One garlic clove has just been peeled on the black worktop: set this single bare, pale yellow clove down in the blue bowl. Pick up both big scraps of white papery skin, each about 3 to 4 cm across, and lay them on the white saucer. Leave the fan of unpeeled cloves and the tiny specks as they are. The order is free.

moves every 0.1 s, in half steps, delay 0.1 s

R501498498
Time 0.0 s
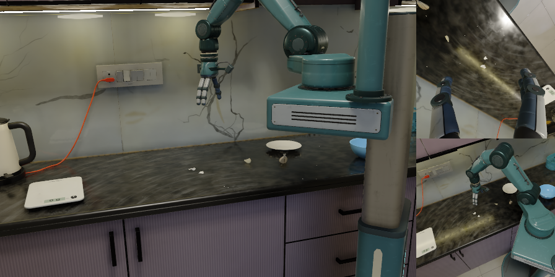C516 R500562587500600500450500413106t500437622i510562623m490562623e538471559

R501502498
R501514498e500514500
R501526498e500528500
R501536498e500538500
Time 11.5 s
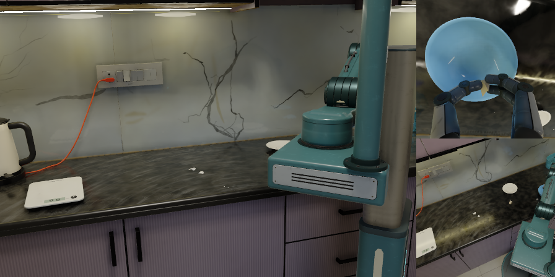C516 R653611621497600498411496455003t500488608i510506609m490506609e625532577

R506574502
R499556502
R496538499
R497524497t500502500m500497498
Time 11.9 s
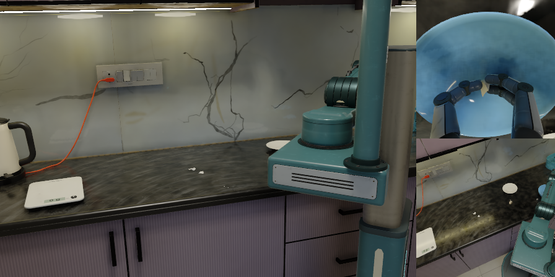C516 R657627621497600499411497455003t500488608i510506609m490506609e628546579

Rt500501500m500499499
R497502500t500499500i500501500m500501500
Rt500498499i500503500m500502500
Rt500496499i500504500m500504500
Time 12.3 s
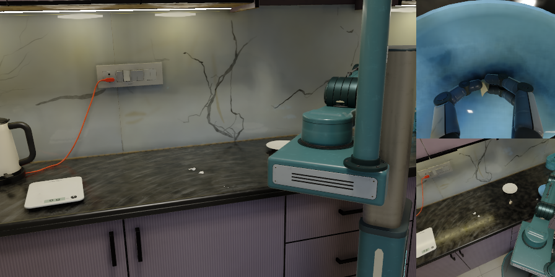C516 R657630621497600499411497455004t500488609i510506609m490507609e629547579

Rt500495500i500505500m500505500
Rt500494500i500510500m500510500
Rt500496500m500508500
Rt500498500
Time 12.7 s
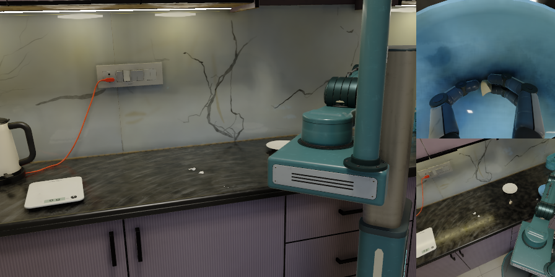C516 R657630621497600499411497455014t500483608i510511609m490512609e628548579

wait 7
R496498499
hold
hold
R496498499
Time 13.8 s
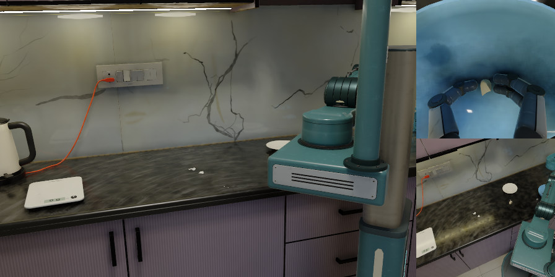C516 R657630621497600499411497455022t500481608i510518609m490518609e628547579

hold
R496496499
R497476497
R497450497t500498500i500503500m500503500
R493426496500502500500
R483412495500506500500
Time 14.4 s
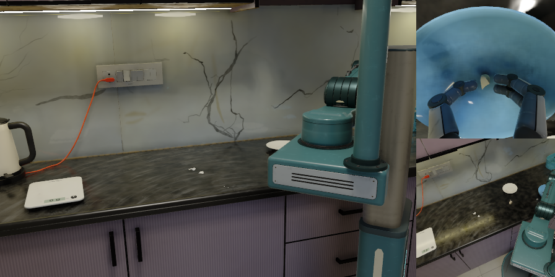C516 R657624621497600499411497455023t500481608i510518609m490518609e628543578

R454420492500514500500
R424440487498524499500
R404468485498538499500
R395490483500548500500
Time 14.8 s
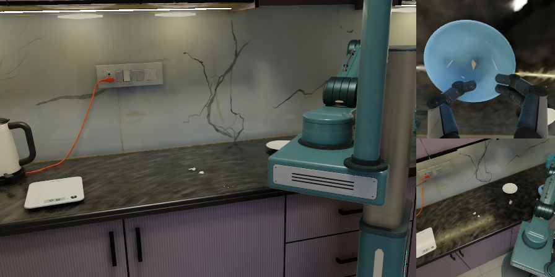C516 R645607619498600500405498468027t500479608i510520609m490521609e617522575

R394498481500552500500
R394498481498554499500
R392500480498554499500
R392500480498554499500
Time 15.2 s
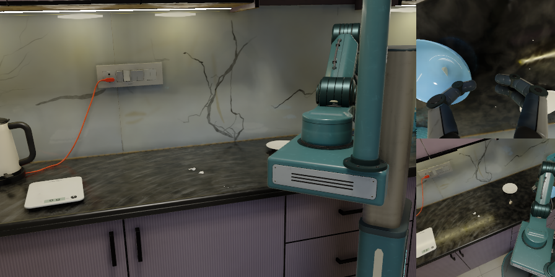C516 R622607615499600501400499508027t500479608i510520609m490521609e603512574

R394498481500554500500
R395498483499552502500
R395500480497552500500
R395500480498554499500
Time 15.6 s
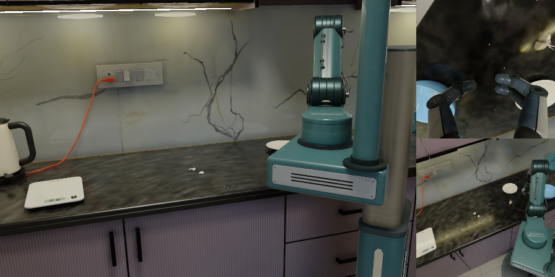C516 R601607612500600500409500542027t500479608i510520609m490521609e591508573

R394498481498554499500
R395498483499554502500
R397498481499554502500
R397500481498554499500
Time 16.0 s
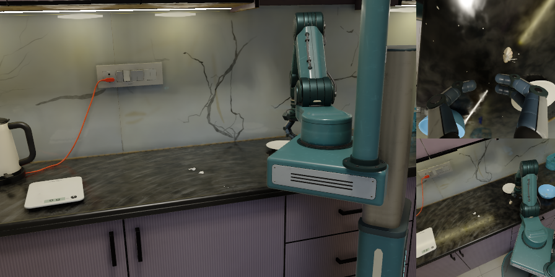C516 R578607608501600499433501574027t500479608i510520609m490521609e576505572

R397500481498554499500
R395498480499554502500
R395498480499554502500
R397498481499554502500
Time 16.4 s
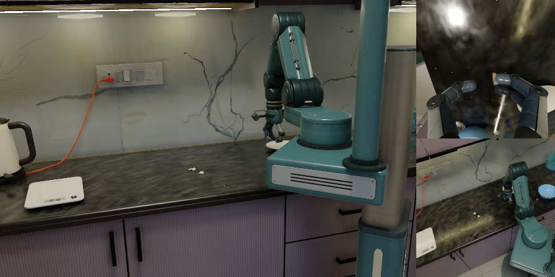C516 R555607604501600498468502595027t500479608i510520609m490521609e560505570

R398498480499554502500
R398498480497554500500
R398500480499554502500
R400500481499554502500
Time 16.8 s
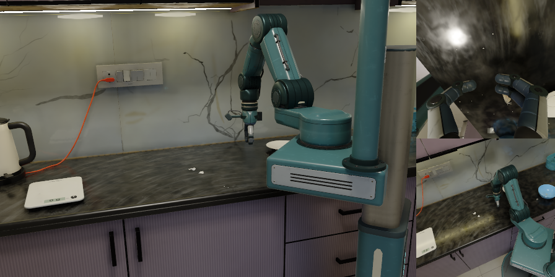C516 R532607600500600496509504600027t500479608i510520609m490521609e545506567

R398498483499554502500
R397498481499552502500
R398502480499546502500
R402510481502538501500
